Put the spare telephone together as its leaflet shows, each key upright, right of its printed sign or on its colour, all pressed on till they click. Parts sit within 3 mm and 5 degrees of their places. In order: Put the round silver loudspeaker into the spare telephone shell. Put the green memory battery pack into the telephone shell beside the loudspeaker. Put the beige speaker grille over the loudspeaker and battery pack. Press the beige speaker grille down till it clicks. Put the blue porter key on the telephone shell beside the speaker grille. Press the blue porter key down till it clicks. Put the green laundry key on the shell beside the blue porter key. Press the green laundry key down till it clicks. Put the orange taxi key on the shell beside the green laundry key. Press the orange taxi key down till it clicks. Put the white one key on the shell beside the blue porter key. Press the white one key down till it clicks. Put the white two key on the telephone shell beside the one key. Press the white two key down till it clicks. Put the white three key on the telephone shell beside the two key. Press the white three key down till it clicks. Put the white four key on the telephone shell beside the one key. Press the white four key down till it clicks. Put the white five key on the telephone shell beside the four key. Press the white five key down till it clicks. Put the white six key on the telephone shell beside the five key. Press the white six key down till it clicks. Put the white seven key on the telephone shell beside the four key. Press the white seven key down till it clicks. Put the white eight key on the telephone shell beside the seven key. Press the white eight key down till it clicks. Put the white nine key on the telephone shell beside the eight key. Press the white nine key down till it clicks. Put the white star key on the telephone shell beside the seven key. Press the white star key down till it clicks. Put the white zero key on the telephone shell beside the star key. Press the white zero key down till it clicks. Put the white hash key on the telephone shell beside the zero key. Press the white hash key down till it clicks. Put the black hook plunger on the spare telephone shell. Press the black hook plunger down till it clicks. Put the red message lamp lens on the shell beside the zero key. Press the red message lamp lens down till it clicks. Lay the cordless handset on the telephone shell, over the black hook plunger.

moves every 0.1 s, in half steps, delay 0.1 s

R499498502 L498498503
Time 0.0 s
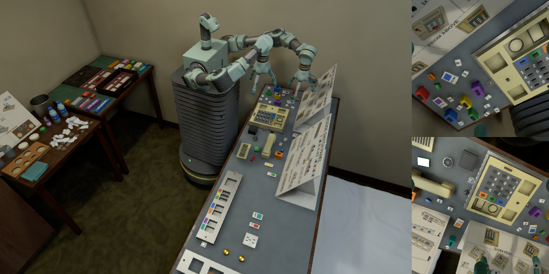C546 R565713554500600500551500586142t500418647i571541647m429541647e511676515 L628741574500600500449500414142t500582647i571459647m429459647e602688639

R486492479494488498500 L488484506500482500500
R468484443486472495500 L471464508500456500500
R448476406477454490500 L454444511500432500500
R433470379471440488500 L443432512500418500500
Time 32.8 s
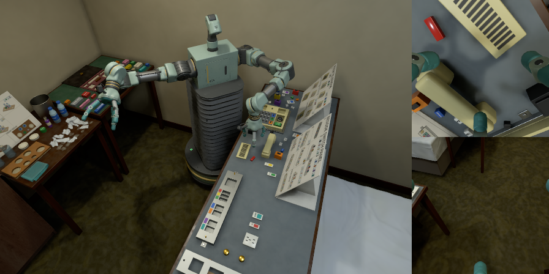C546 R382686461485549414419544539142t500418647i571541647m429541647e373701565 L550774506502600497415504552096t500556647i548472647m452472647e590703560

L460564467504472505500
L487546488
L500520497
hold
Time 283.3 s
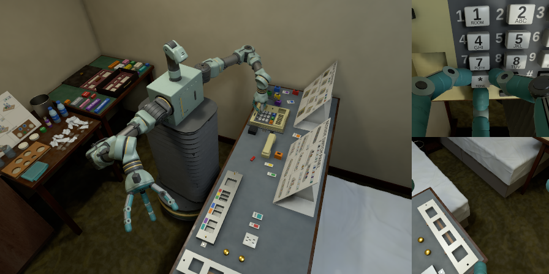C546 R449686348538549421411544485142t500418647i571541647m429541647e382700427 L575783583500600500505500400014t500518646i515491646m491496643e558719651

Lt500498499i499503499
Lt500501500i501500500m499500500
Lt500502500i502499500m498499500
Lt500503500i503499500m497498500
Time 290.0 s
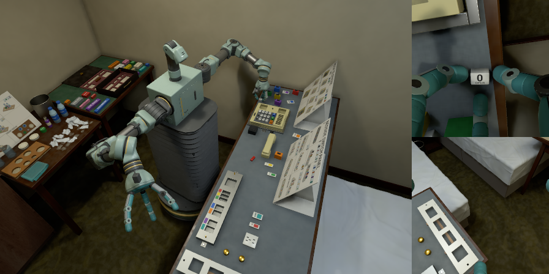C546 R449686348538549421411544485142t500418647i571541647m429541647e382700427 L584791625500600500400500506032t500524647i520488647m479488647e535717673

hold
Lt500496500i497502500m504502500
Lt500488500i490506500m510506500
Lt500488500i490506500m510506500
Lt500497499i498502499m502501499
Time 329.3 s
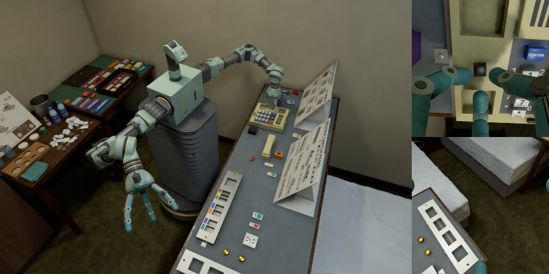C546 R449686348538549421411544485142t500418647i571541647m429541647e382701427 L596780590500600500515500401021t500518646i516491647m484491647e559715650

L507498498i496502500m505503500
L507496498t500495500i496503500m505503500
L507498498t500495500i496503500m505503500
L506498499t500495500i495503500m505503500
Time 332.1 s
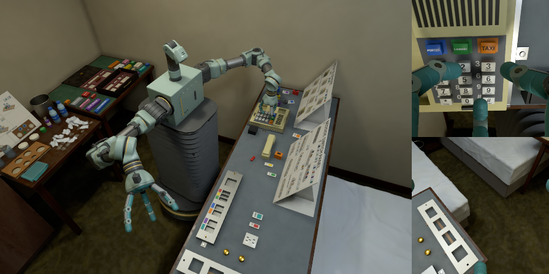C546 R449686348538549421411544485142t500418647i571541647m429541647e382700427 L581772556500600501503501400048t500533647i528484646m472484647e572712625

L422498351498514499500
L424496352498514499500
L424496352500514500500
L424498352499516502500
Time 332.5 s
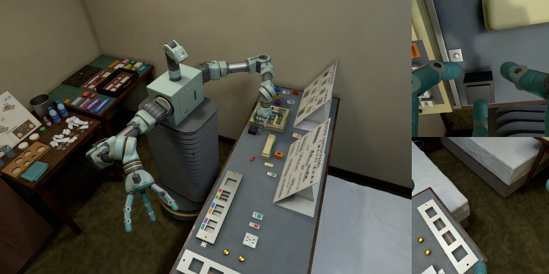C546 R449686348538549421411544485142t500418647i571541647m429541647e382701427 L570772534500600500496500400049t500533647i528484646m472484647e576712607

L424498352499516502500
L422502354497514500500
L423510357497514500500
L428524366498514499500
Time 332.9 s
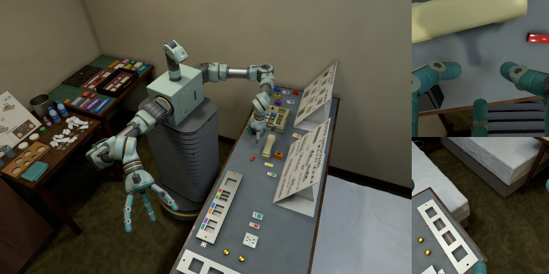C546 R449686348538549421411544485142t500418647i571541647m429541647e382700427 L556773506500600500487500401049t500533647i528484646m472484647e574713574

L446548399498512499500
L465566436498508499500
L483558472
hold
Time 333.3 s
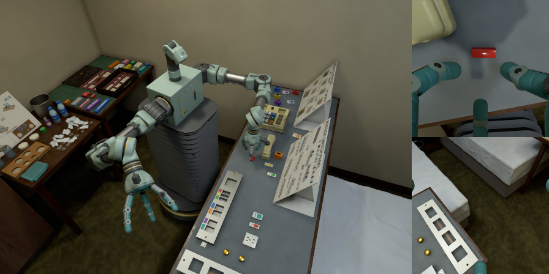C546 R449686348538549421411544485142t500418647i571541647m429541647e382700427 L549782492500600501482501402049t500533647i528484646m472484647e569718560

L498510499
hold
hold
hold
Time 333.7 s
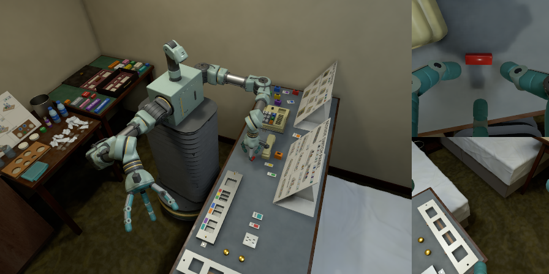C546 R449686348538549421411544485142t500418647i571541647m429541647e382700427 L549784492500600500481500402049t500533647i528484646m472484647e569719559

L502516504500502500500
L505532504
L505540504
L503534502
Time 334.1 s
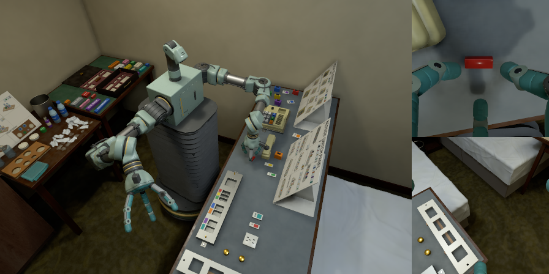C546 R449686348538549421411544485142t500418647i571541647m429541647e382700427 L550788492500600500481500402049t500533647i528484646m472484647e568722559

L500522503
L500512503
hold
L500502503
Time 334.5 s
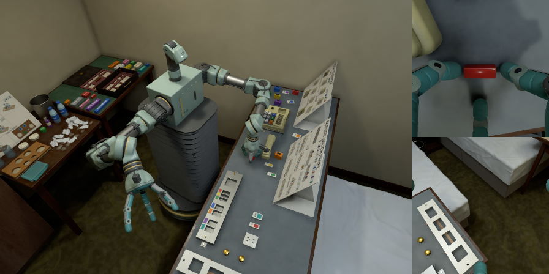C546 R449686348538549421411544485142t500418647i571541647m429541647e382700427 L550791492500600500481500402049t500533647i528484646m472484647e568724559

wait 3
Lt500495500i497502500m504502500
Lt500488500i490506500m511506500
Lt500488500
Lt500499499i498501499m503502499
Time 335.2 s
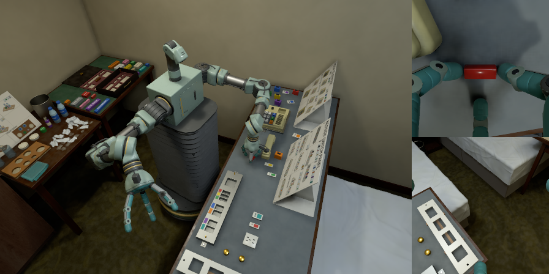C546 R449686348538549421411544485142t500418647i571541647m429541647e382700427 L550791492500600500481500402042t500528647i525486647m474485647e568724559

Lt500498498i496504497m501501498
Lt500494496i492507495m504502496
hold
L498498503t500491497i492507497m506503498
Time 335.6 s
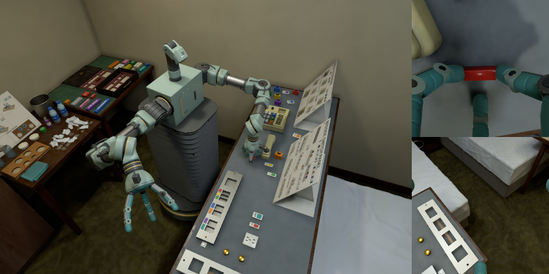C546 R449686348538549421411544485142t500418647i571541647m429541647e382700427 L550791492500600500481500402033t500526646i522486646m481490644e568724560

Li493508497
Lm502501500
Lt500493498i494510497
hold
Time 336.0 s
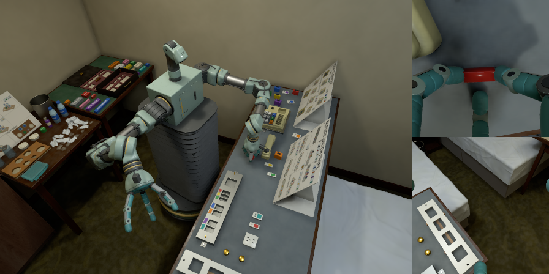C546 R449686348538549421411544485142t500418647i571541647m429541647e382700427 L550791492500600500481500402029t500525646i521485646m486492643e568724559

hold
L500486503
L500470503
L500434503
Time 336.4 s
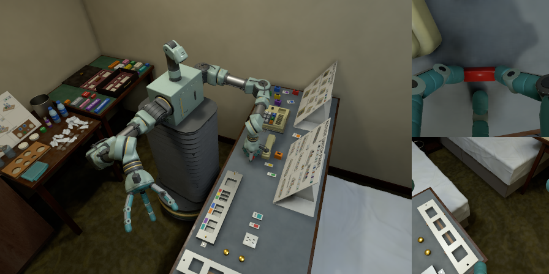C546 R449686348538549421411544485142t500418647i571541647m429541647e382700427 L550791492500600500481500402029t500525646i522485646m486492643e568724559

L500406513e507448510
L507400553500494500500
L514418601500490500500
L522446640500486500500
